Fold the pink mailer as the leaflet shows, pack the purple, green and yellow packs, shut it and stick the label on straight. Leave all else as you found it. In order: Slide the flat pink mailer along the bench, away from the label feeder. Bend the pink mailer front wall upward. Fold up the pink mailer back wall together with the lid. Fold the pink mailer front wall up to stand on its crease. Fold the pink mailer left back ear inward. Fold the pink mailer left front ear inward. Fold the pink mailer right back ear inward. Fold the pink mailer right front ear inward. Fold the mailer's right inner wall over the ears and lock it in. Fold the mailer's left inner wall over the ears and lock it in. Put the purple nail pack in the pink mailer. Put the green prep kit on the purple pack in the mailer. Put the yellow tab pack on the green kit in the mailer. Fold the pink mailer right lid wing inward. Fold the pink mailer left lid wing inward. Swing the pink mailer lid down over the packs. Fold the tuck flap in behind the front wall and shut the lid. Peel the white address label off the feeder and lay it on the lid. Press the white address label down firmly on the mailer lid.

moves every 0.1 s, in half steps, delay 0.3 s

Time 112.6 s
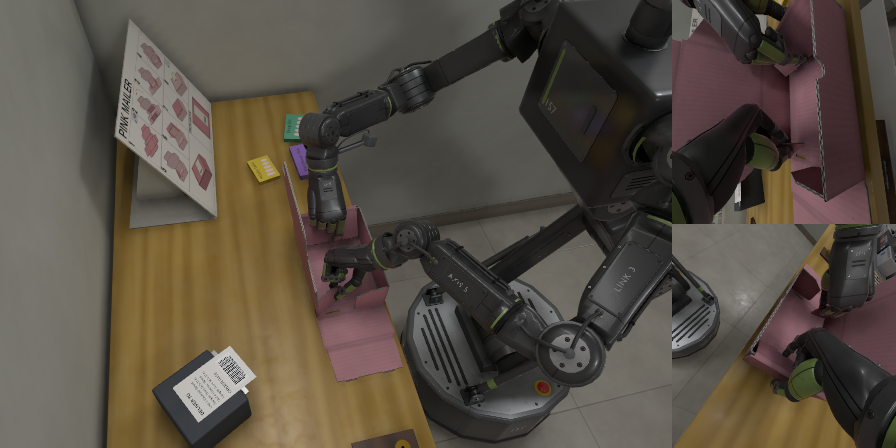C550 R509723432494598520520521404023t515525625i515582625m506543574r490540566l478540559e556681496 L511722388467587463574500433000t515461623i517450625m507455563r490457556l478458551e594676331

Rt500500499
Rt500507498i500491500m500500499r500501499
Rt500508498i500490500m500500497r500501498l501500498
Rr500500497
Rt501510498i501491499m500500497r500500497l501500498
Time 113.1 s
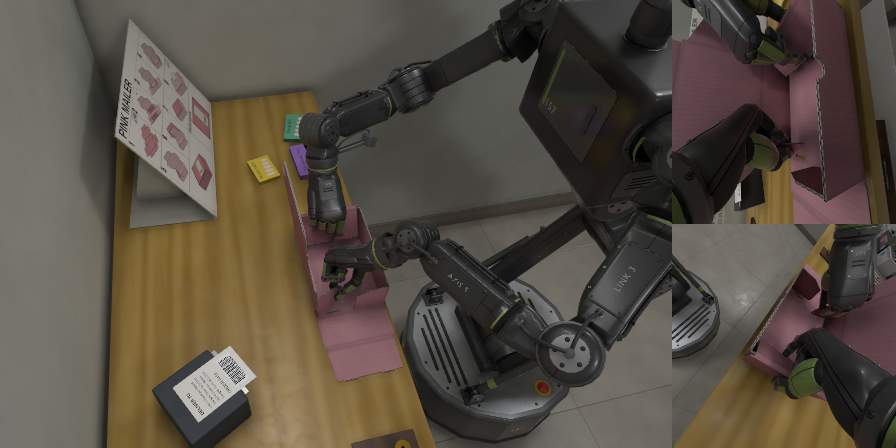C550 R508723432494598520520521404019t515528625i515582625m506543574r490540566l478540559e556681496 L511722388467587463574500433000t515461623i517450625m507455563r490457556l478458551e594676331

Rt501512497i501490498m500500498l500500498
Rt501513497i501489498m500500498
Rt501514496i501490498m500500498r500501499
Rt501516495i501491498r500501499
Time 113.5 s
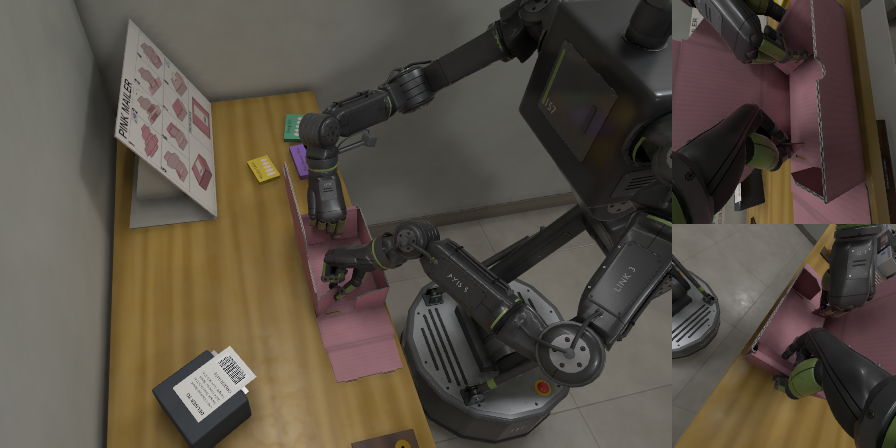C550 R509723432494598521520521404014t515531624i515576626m506544571r490540563l479540557e556681496 L511722388467587463574500433000t515461623i517450625m507455563r490457556l478458551e594676331

Rt501517494i501491498r500501499l500500499
Rt501518494i501491498m500500498r500500499
Rt501519493i501491498r500500499
Rt501520493i501491498r500500499l501501499
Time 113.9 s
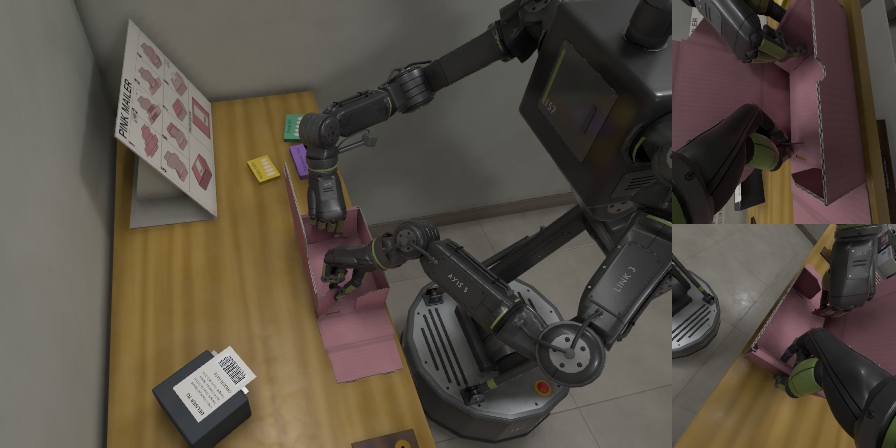C550 R509723432494598521520521404009t516533624i516569624m506544569r490541562l478540556e556681496 L511722388467587463574500433000t515461623i517450625m507455563r490457556l478458551e594676331

Rt501521493i501489498r500501499
Rt502522492i502488497m500499499r500501499
Rt502523491i502487497m500499498l500500499
Ri502486496r500500499
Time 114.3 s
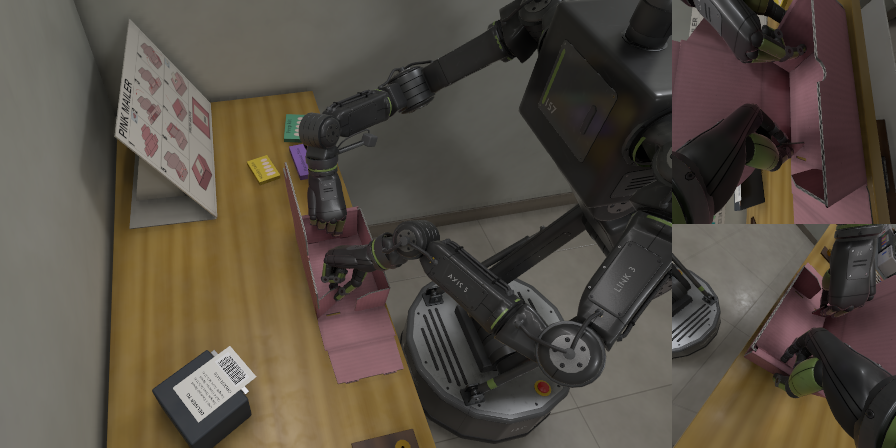C550 R509723432494598521520522405007t516534624i516568624m506545568r490541561l478540555e556681496 L511722388467587463574500433000t515461623i517450625m507455563r490457556l478458551e594676331

Rt502524490i502484496
Rt502525489i502483495r500500499
Rt502526489i502482495m500500499r500501499l500501499
Rt503527488i502481494
hold
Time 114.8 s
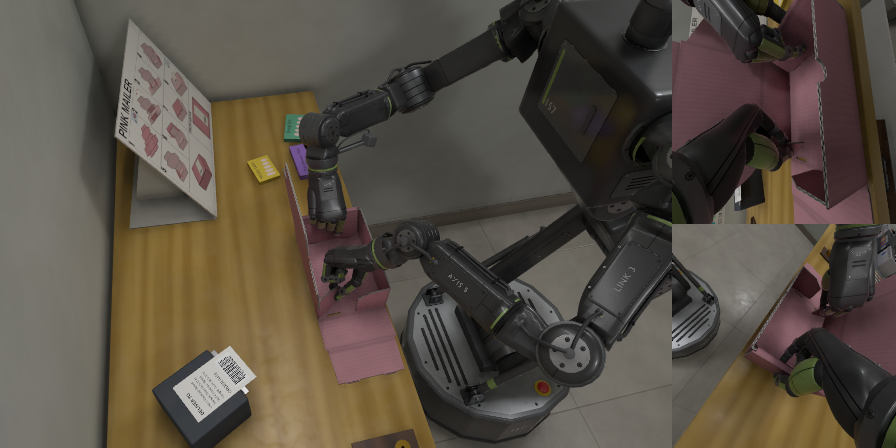C550 R509723432494598521520521404006t516535624i516568624m506545566r490542559l478540553e556681496 L511722388467587463574500433000t515461624i517450625m507455563r490457556l478458551e594676331

Rt503529487i502479493m500500499r500500499
Rt503530486l501500499
Rt503531485i503478492m500500498r500500498
Rt504531485i504477492
R502500500500500500500t502517494i502488497m500499500r500500499
Rt500499500i500501500m500500501r500500501l500500501
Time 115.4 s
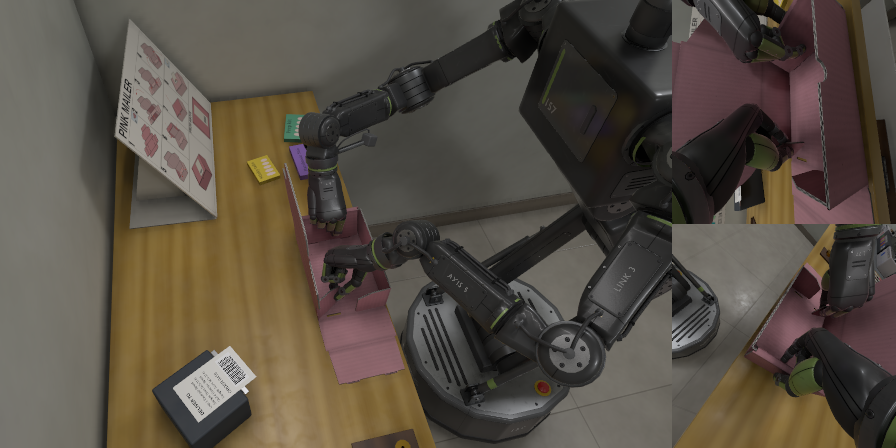C550 R509723432494598520520521404006t515535624i515568624m506545565r490542558l478541552e556681496 L511722388467587463574500433000t515461624i517450625m507455563r490457556l478458551e594676331

Rt500498500i499502500
hold
Rt501512497i501492499m500498509r500498507l500498506
Rt502525491i503479495m500498506r500498505l501498504
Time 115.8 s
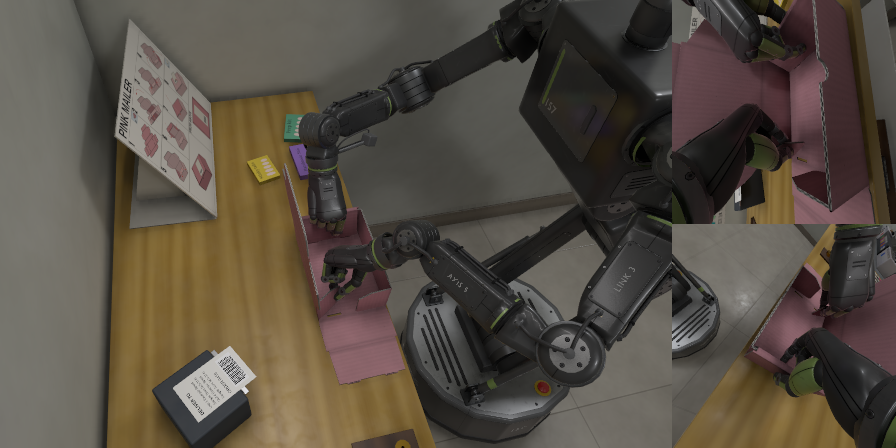C550 R509723432494598520520521404006t515535624i515567624m506545564r490542557l479541552e556681496 L511722388467587463574500433000t515461623i517450625m507455563r490457556l478458551e594676331

Rt504535484i505470489m500499502r500500501l500500501
R502500500m500501498r500500497l501501498
Rt504535483i504472488m500500497
Rm500500497r500500497l500501498
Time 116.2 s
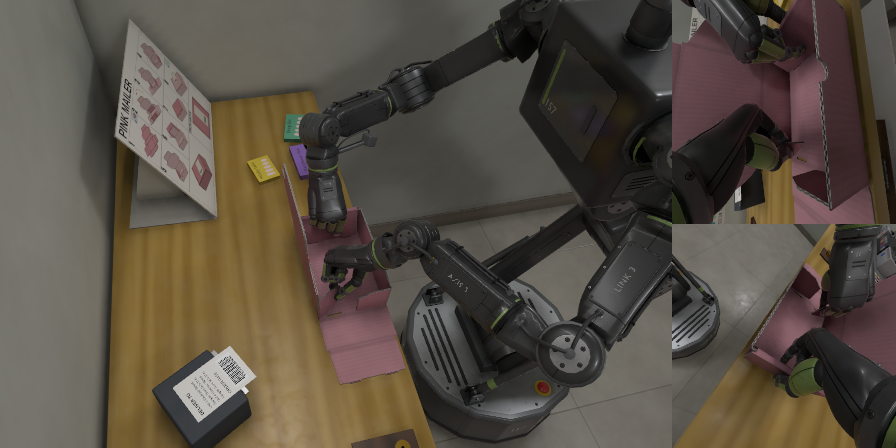C550 R509723432494598520520521404006t515534624i515566624m507544568r490541563l479540556e556681496 L511722388467587463574500433000t515461623i517450625m507455563r490457556l478458551e594676331

Ri502475489m500500498l500500498
Rt502535482i500478490m500500498r500501497l500500498
Rt503535482i502481491l500501498
Rr499501498
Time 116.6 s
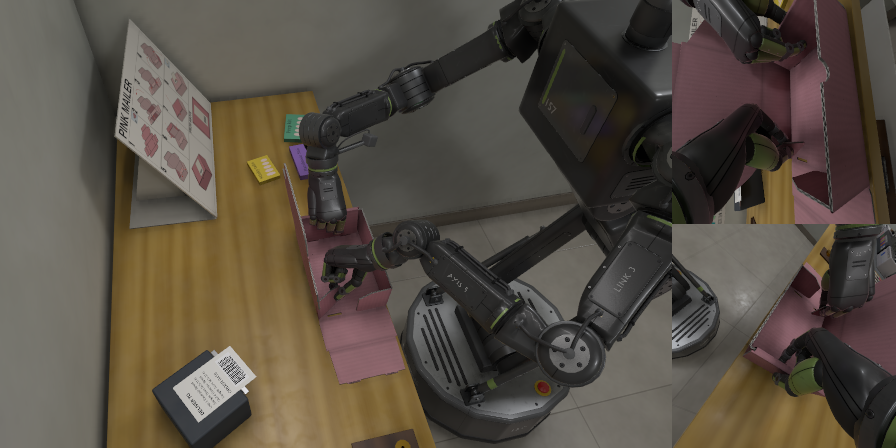C550 R509723432494598521520521404003t517535624i519561624m506545565r490541560l479541554e556681496 L511722388467587463574500433000t515461623i517450625m507455563r490457556l478458551e594676331

Ri503484493r499501499
Rr499501499
hold
hold
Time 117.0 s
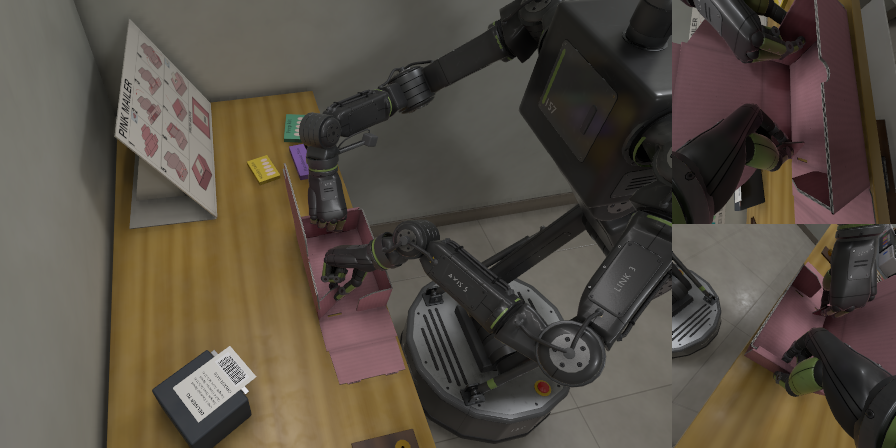C550 R509723433494598521521522405000t516537623i518557622m506547562r490542557l478542552e556681496 L511722388467587463574500433000t515461623i517450625m507455563r490457556l478458551e594676331

Rt503526488i502489495
Rt501509497i501496499m500500501
R500498500496500499500t500499500i500501500
R500494502486500497500i499500500
R498492508475500494500t500501500i500499500
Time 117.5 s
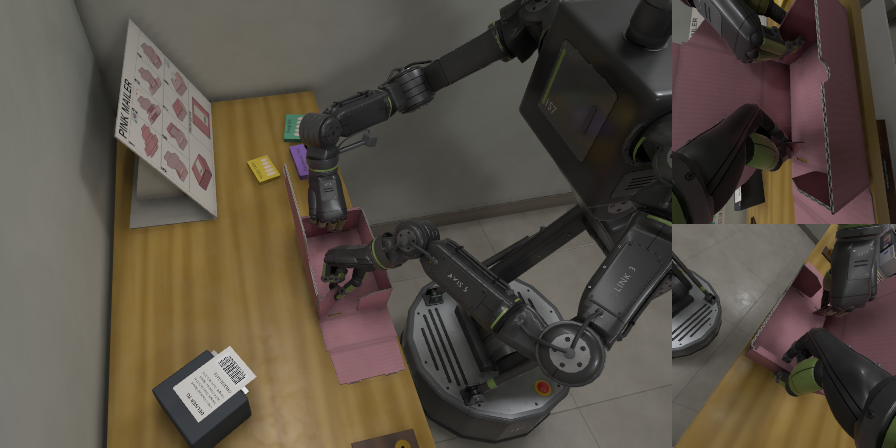C550 R509723433494597522521522405000t516537623i517556622m506547562r490543556l478542551e556681496 L511722388467587463574500433000t515461623i517450625m507455563r490457556l478458551e594676331

R497490512471500493500
R497490512471502493500t499503499i499506502m500496511r500498510l501497508
R500490510471502493500t499507498i499501501m500496508r500498508l501497506
R500490508473500494500t500507498m500498503r500500503l501499502
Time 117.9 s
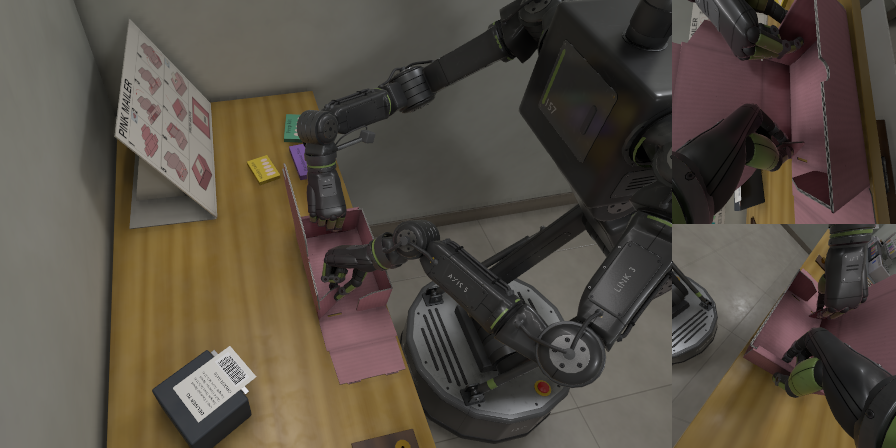C550 R509722433497599512521513403003t516534624i516558623m506547563r490543556l478542551e557682498 L511722388467587463574500433000t515461623i517450625m507455563r490457556l478458551e594676331

R501496506484500496500t499495501i499501501m500499504r500500502l500500502
Rt499492501m500500503
Rt500491501i500502501m500499503r500500502l500499503
Rt500503501i500497501m500501502r500500502
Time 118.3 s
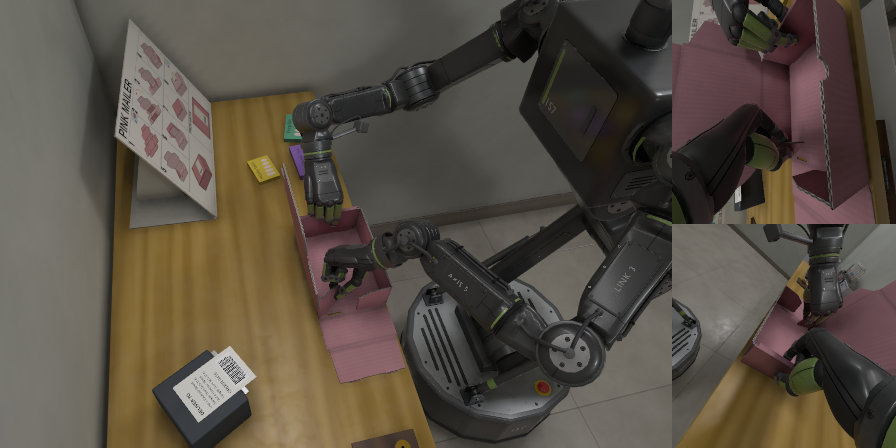C550 R508721434501600491521491403000t515538623i516561624m507543571r490541563l479539557e560684502 L511722388467587463574500433000t515461623i517450625m507455563r490457556l478458551e594676331

Rt500505500i500496500
Rt500506500i501494500
Rt500507499i500498499
Rt500505500
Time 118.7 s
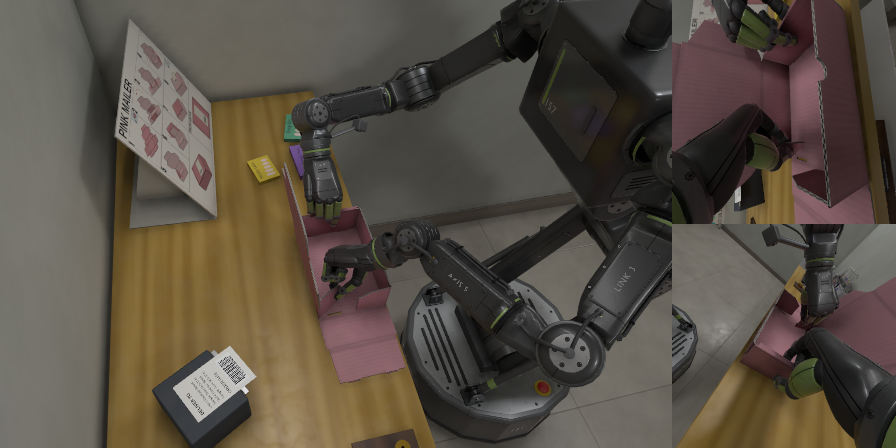C550 R508721434502599489521488403007t515531625i515563626m507543573r490541565l478539559e561685502 L511722388467587463574500433000t515461623i517450625m507455563r490457556l478458551e594676331

R502498500t500503500
Rt500503499i501493499
Rt501507497i502488497m500500497r500500498l501501498
R502500500t501510496i502485496r500500497
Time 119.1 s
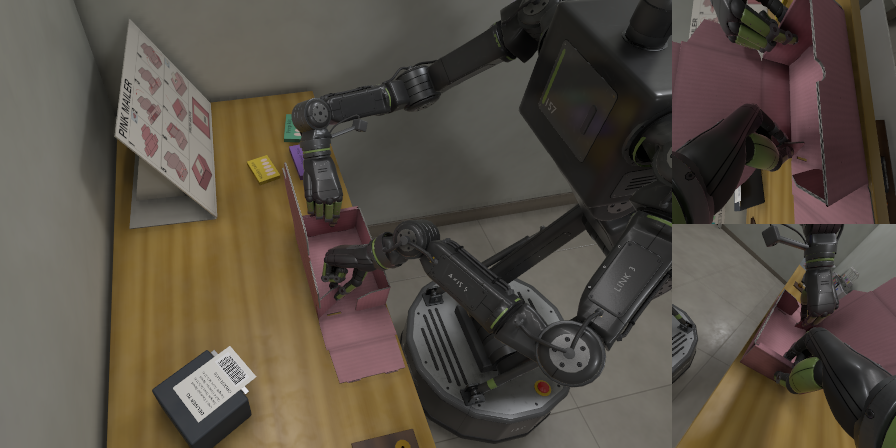C550 R508720434502599489521489403000t515538625i515560626m507543574r490540566l478539559e561685502 L511722388467587463574500433000t515461623i517450625m507455563r490457556l478458551e594676331

R502508500m500500497l501501497
R502516500498500500500t501511496m500500497r500500497
R502522500m500500497r500500497l501500498
R502530500m500500497l500500498
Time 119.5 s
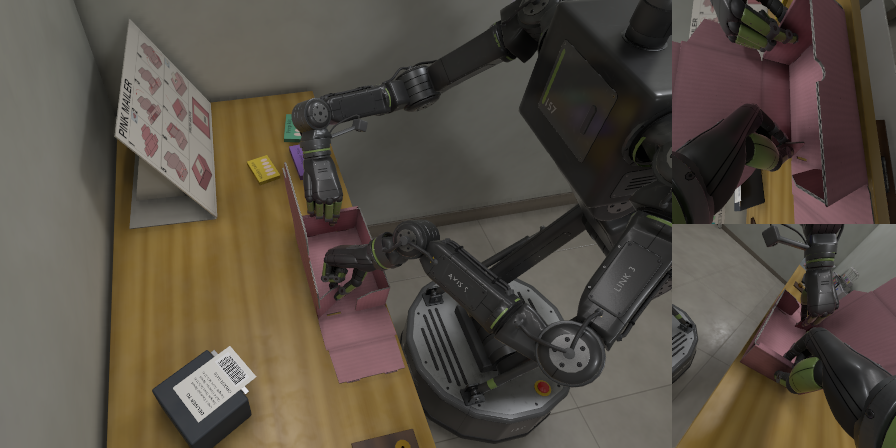C550 R508720434502599489521489403000t515538624i516558626m507544572r490540564l479539558e561685502 L511722388467587463574500433000t515461623i517450625m507455563r490457556l478458551e594676331

R503538503500500498500i502488496m500500497r500500497l500500498
R503542505500500498500m500500497l500500498
R503540505m500500498r500501497l500501498
hold
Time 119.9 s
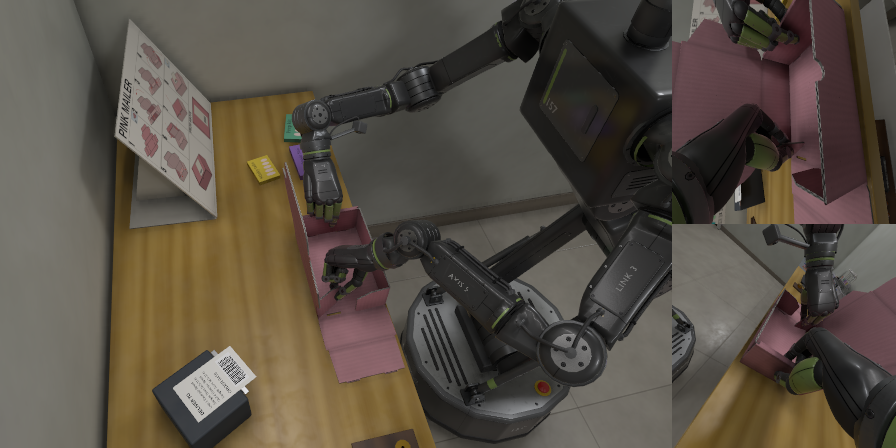C550 R508722434501599487521487403000t515537624i516556626m507545568r490540561l479540555e561685502 L511722388467587463574500433000t515461623i517450625m507455563r490457556l478458551e594676331

hold
Rt501511497i501493497l500500499
Rt500504499i500498499m500500501
Rt500499500i500501500r500500501l500500501
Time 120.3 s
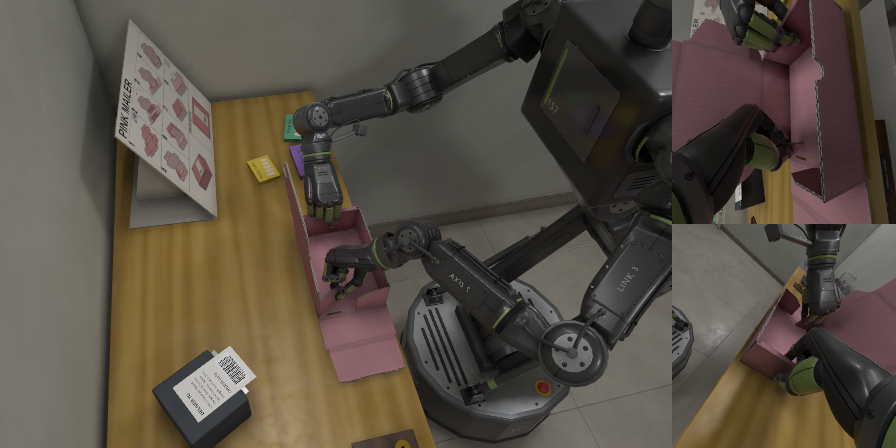C550 R508723433500599486521487403001t515535625i516554625m507548563r490541558l478541553e561685501 L511722388467587463574500433000t515461623i517450625m507455563r490457556l478458551e594676331

Rt500497500i500504501l500500501
Ri499504500
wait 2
Ri500501500m500500503
Rt500501499
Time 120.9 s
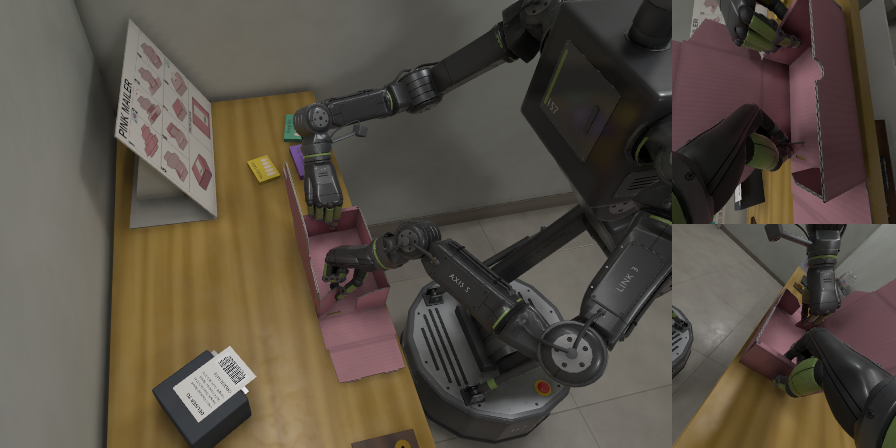C550 R508723433500599486521486403006t515531625i516557625m507548562r490541558l478541553e561685501 L512722388467587463574500433000t515461623i517450625m507455563r490457556l478458551e594676331

hold
Rm500500504
hold
Rm499500505
hold
Rt500502500m499500506
Rt500505500i500497501m500497514r500499508l501498507 Lt507473487i507531481
R502526509505500495500m500496512 Lt507476489i506528483
R502518509509500496500t500499500i500496500 Lt507478490i506526485
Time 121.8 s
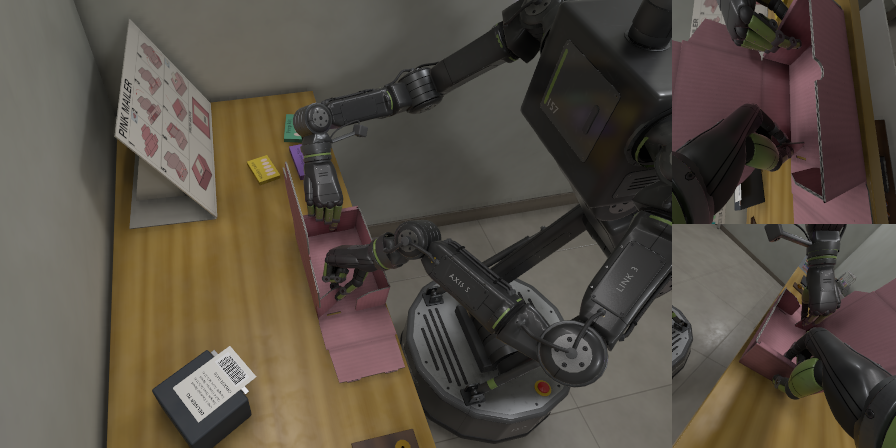C550 R508723433500599486521486403007t515531624i516559625m506547563r490541558l478541553e561685501 L511722388467587463574500433000t515461623i517450625m507455563r490457556l478458551e594676331

R503514505509500496500t500498500i501494500 Lt506479492i505525487
R503508505509498496500t500505499i501494498m500500507 Lt506479492i505523488
R503500503509498498500t501514496i502485494m500501504r500500497l500501498 Lt506480492i505522488
R505496503508500500500t502521493i504478490m500501499l501500497 L502498500i504521489
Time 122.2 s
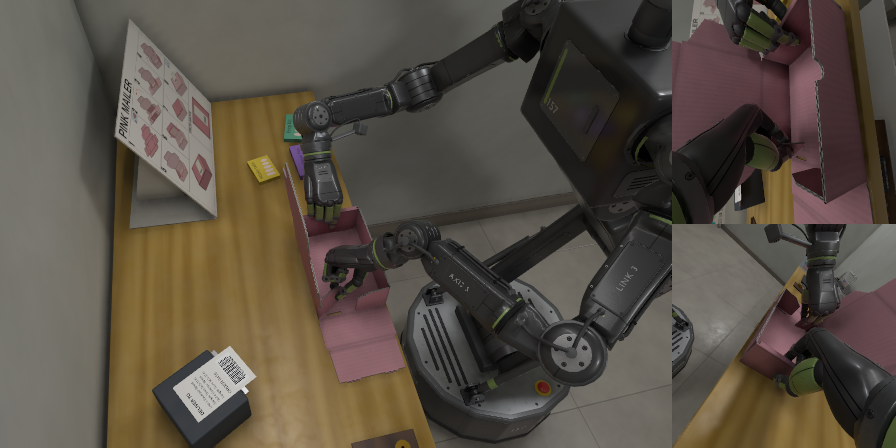C550 R508722434500599487521488403001t515534624i516557626m507543567r490540566l479539560e561685502 L511722388467587463574500433000t516462624i517451625m507455563r490457556l478458551e594676331

R517494506t502520493i504477489m500500497r500500497l501500497 L514498503t505481492
R531494509t502520492i504476489m500500497r500500497l501501497 L528498504
R535496508i504477490m500500497r500500497l501500497 L535500508500502500500t506481493
R535496508m500500497r500500497l500500498 L535500508i504520490
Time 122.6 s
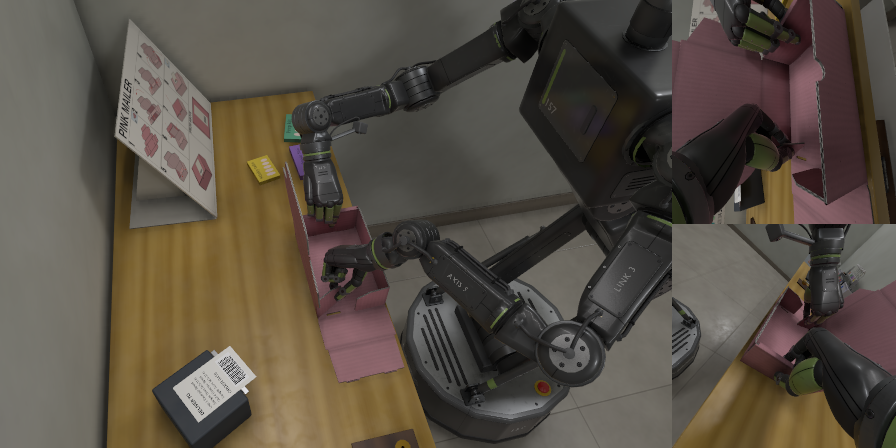C550 R508721434500600493522493403000t515537624i516556626m507543569r490540564l479539558e560684501 L511722388467587464574500433000t516463624i517451625m507455563r490457556l478458551e594676331

R535498508500500498500m500501498r500500497l500500498 L533500508
R531498507 L532500505500502498500
R519498504t502519493m500501498r500501497l500501498 L525498498500514498500
L519496490500526500500
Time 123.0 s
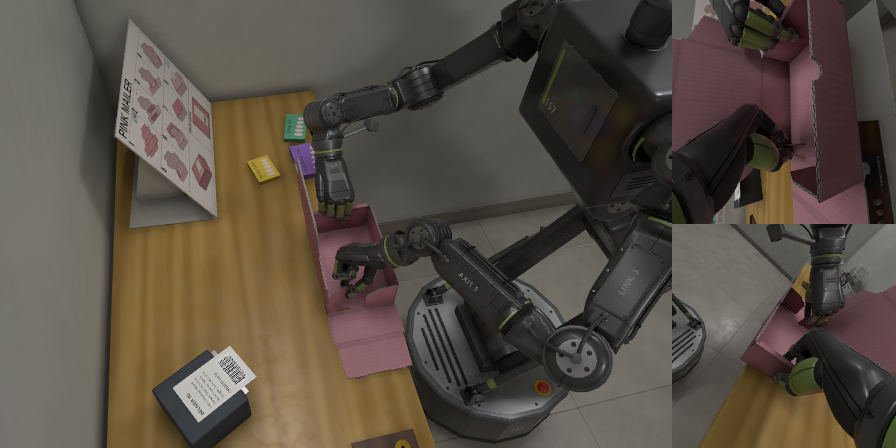C550 R515721435500600493522494403000t516537624i516556626m507543565r490540561l479539555e564686506 L517722389466587464574500432000t515463624i517451625m507455563r490457556l478458551e597677330

L514496485502532500500
Rm500501499r499501499l500501499 L514498485502532500500e513460462
L512498484500532500500
L509498486500530498500t505485495i503515493
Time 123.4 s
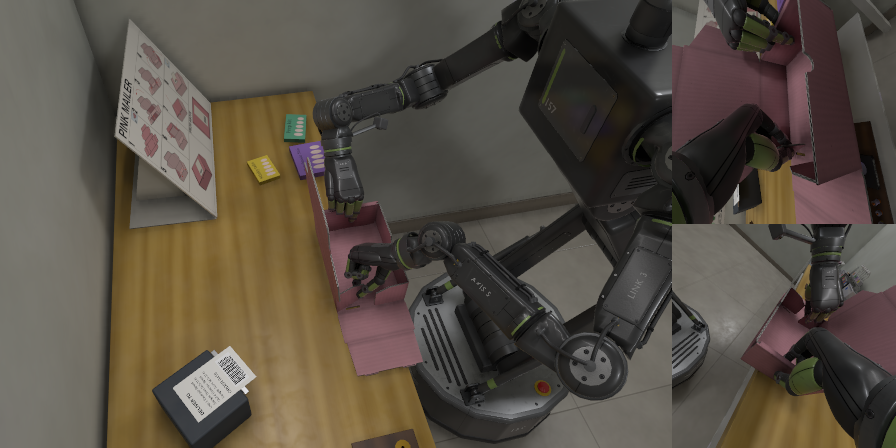C550 R519721436501600494522493403000t516537624i516556626m507544563r490541558l479540553e566688508 L523722389463587467566500425000t515463624i517451625m507455563r490457556l478458551e601675325

Rt502520492r500501499l500501499 L508494494500518498500t502495499i501505498
L508488500500506500500t500501500i500499500
R502498500 L509486504t500503500i499497500
Rt501515495i503482493 L509482504t500505500i499495500
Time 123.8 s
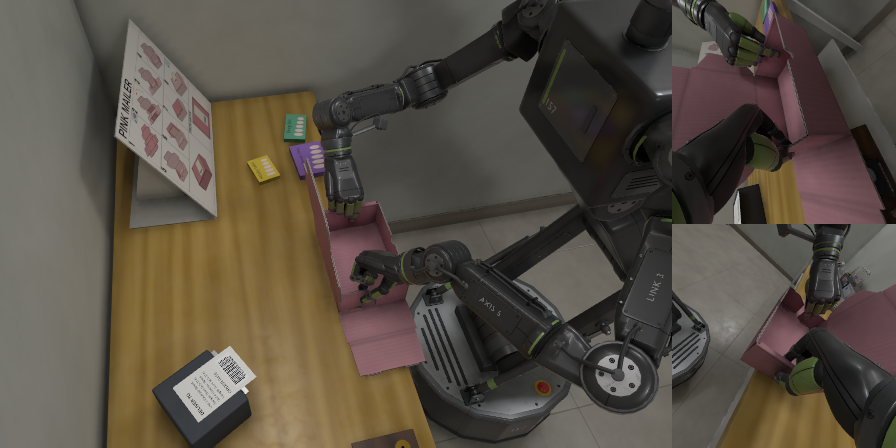C550 R519721436501600494522494403000t515537624i516556626m507545562r490542557l478541552e566687508 L525722386457587478546500411000t515463624i517451625m507455563r490457556l478458551e603667317

Rt500505498i501494498 L520460511t500509500i498486500m500500502r500502504l500502504
Rt500499500i500501500 L532442513502500499500t500505500i499490501m500503504r500501503l500501503
R502496500t501497500i500503500 L539456491512500493500t500512500i499483501m500501507r500502507l501502506
R502494500t500495500i499505500 L543480465524500485500t500507500m500500504r500501504l501500503
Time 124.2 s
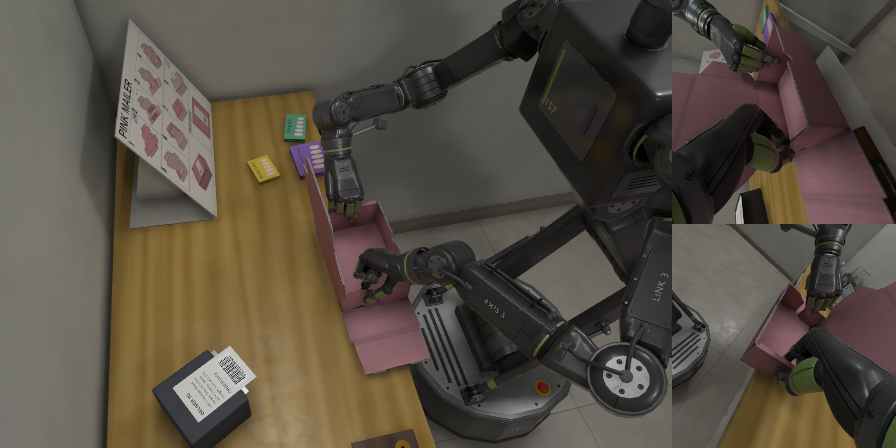C550 R519721436501600494522494403000t515537624i516556626m507545562r490542556l478542551e566687508 L526719386456587479544500410000t515467624i517448625m507455563r490457556l478458551e604665316

Rt500483500i499517498m500499505r500499504l500500503 L546492453531500482500m500500503r500500504l500500503
R502496500t500485500i499515499m500497506l501498505 L546494453531500482500m500500502r500500502l500500502
R502496500t500491500i500510499m500499507r500499507l501497505 L543496455529500482500i500499500m499500505r500500502
Rm499500506r500499505l501498504 L543496455529500480500r500500502
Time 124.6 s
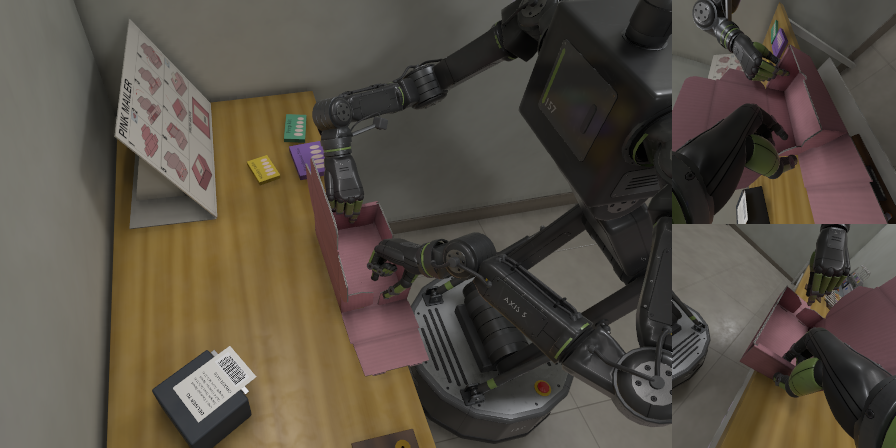C550 R519721436501600494522493403003t515534624i516559626m507545562r490542556l478542551e566687508 L534711384461591487544506410019t515478625i515431626m507457569r490459562l479460556e610659310

R500496502m499500506r500499505l500500503 L545494455531500481500m500500502r500500502l501500501
R501488502r500500502l500500502 L545494455531500482500m500500501r500501501
R502456499507502504500m500500502r500500502l500500502 L547498457532498485500r500501501
R502428490513502505500 L548504460532496487500l500501501
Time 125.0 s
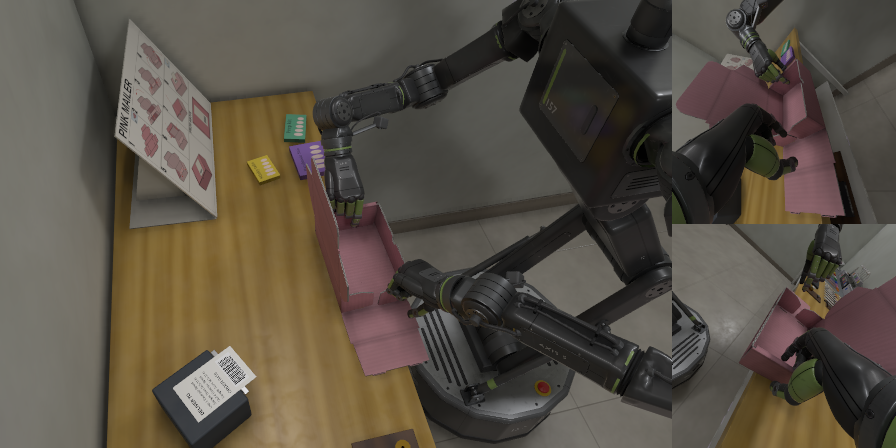C550 R519720436501600494522494403023t515521624i515573625m507544570r490541563l479539556e566687508 L544710374474596508546520414022t515479624i515427626m506457573r490459564l478460558e623649303

R503442460510500502500 L549516466531492497500
R504476431 L546528472527486506500
R503496435 L533528481519486508500
R502500457 L520520492511490507500
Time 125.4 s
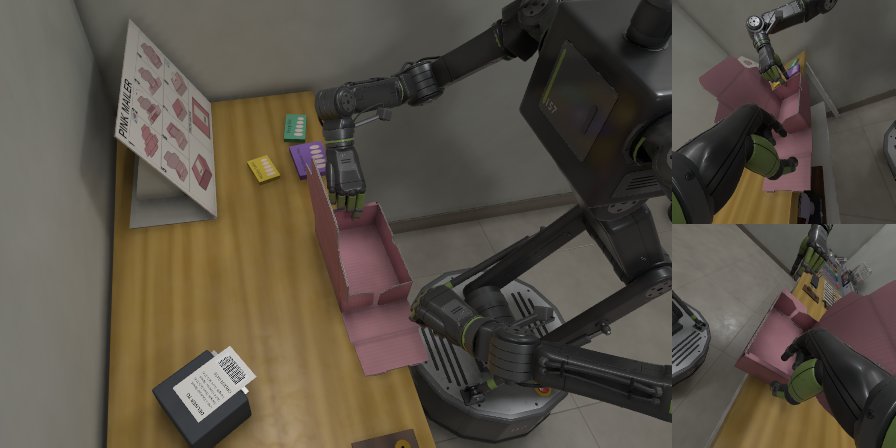C550 R519711435499600498521499402022t515521624i515573625m506543574r490540566l478539559e563684508 L555710365485594530552533421022t515479624i515427626m506457574r490460566l479461559e635645301

R503502470 L517516498509492506500e519512504
R502502472 L516514500509492506500e527524508
R502506472500500500500 L517514498507492506500e534530512
R503532476 L513510495503494505500e526524510
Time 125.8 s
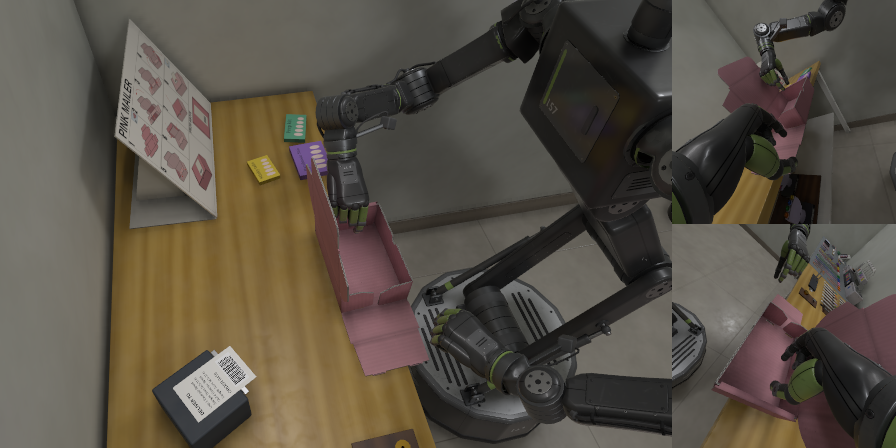C550 R519709422500600500521500402022t515521624i515573625m506543574r490540566l478539559e558683498 L562716360478588542557547433022t515479624i515427626m506457574r490460566l478461560e644645301

R501566488 L507504497501498502500
R503578497
R501568502
R501554502
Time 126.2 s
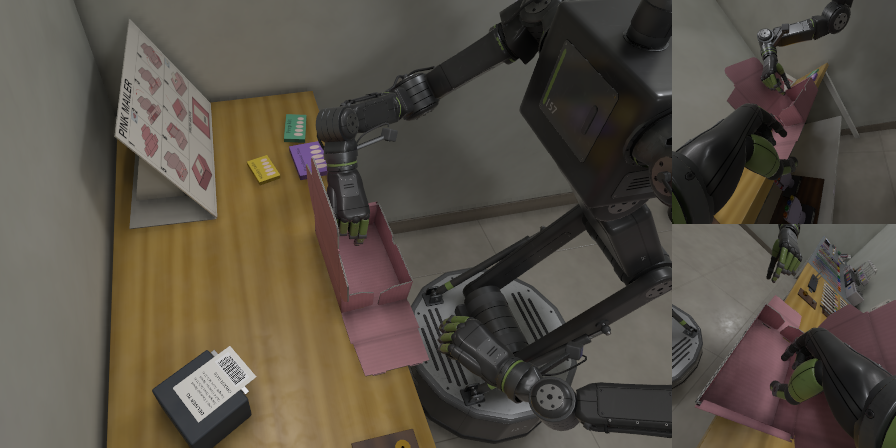C550 R520712416499600501521501402022t515521624i515573625m506543574r490540566l478539559e558684493 L565719359472585545559553438022t515479624i515427626m506457574r490460566l478461560e650650303

R502540500
R502526500
R503526505t499505500i500497500
Rt500513498i501490498m500500498r500500498l501500498 L498500501
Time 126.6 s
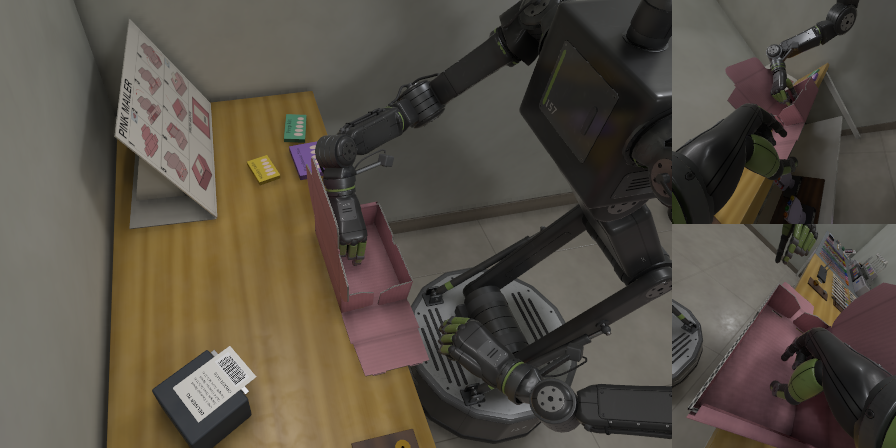C550 R520728416499600501522501402022t515521624i515573625m506543574r490540566l478539559e562688492 L564719359471584545559553439022t515479624i515427626m506457574r490460566l478461560e650651303

Rt501522496i502482496m500500497r500500497
Rt501523495i502481495m500500497l501500497
Rt499500501i499509502m500500502r500500502l500500502
R507526497i498516504m500500502r500500502l500500502
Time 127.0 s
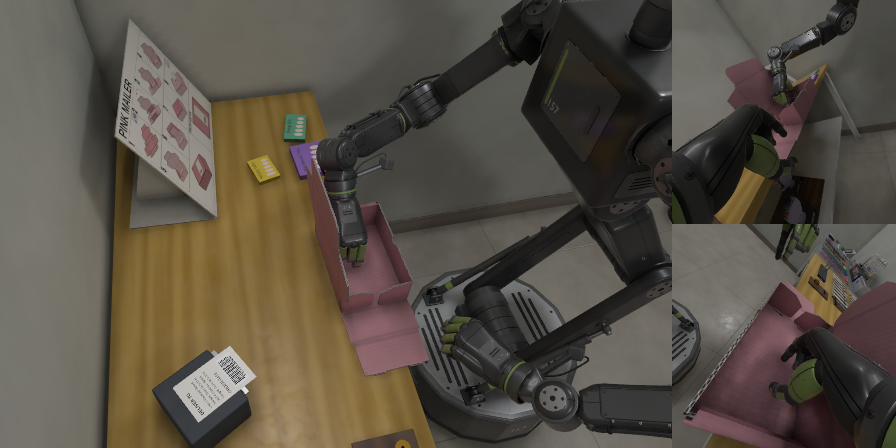C550 R519728415498600500521501402024t516519624i515571625m506543573r490540566l479539559e562688491 L565719359471584545558553438022t515479624i515427626m506457574r490460566l478461560e650651303

Rt498496502m500500502r500500502
Ri499509501m500500501r500500501l500500501
Rt498500501i499509502 L496500499
Rt498501501i499508502
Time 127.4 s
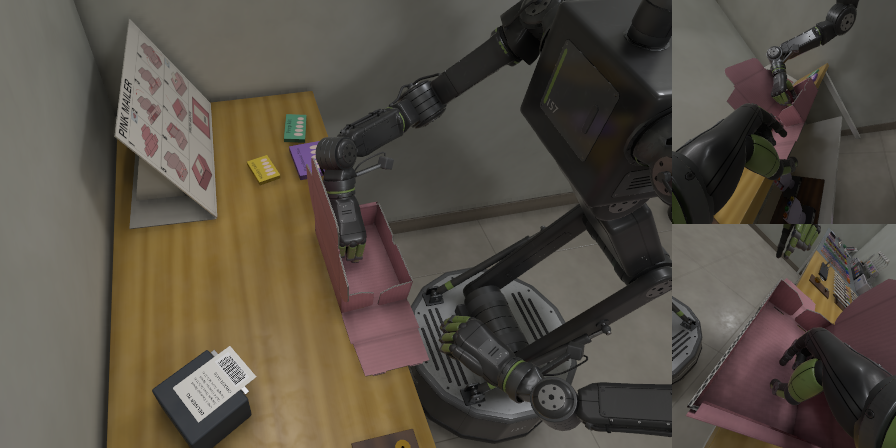C550 R519728416498600501521502402017t516522624i516565624m506543573r490540565l479539559e562688491 L565719359471584545558553438022t515479624i515427626m506457574r490460566l478461560e650651303

Ri499507501
R503528507t497502500i498508501
Rt497502500
Ri499507501 L497508503501496502500
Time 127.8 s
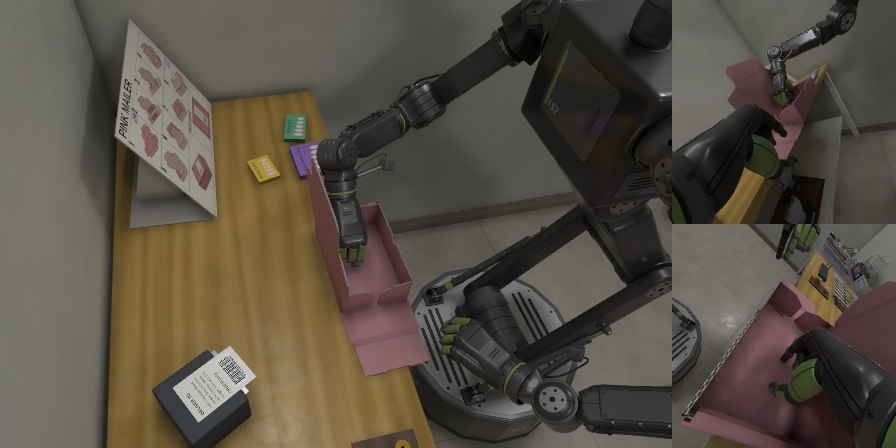C550 R519728415498600501521502402022t516519625i516569625m506543574r490540566l479539560e562688491 L565719359471584545558553438022t515479624i515427626m506457574r490460566l478461560e650651303

R503526507t497503500 L501528506504488509500
R501524506 L505544505507480514500
R503522507i499507501 L509554504508474518500e571594564
Rt497502499 L509560504508472520500e576606587
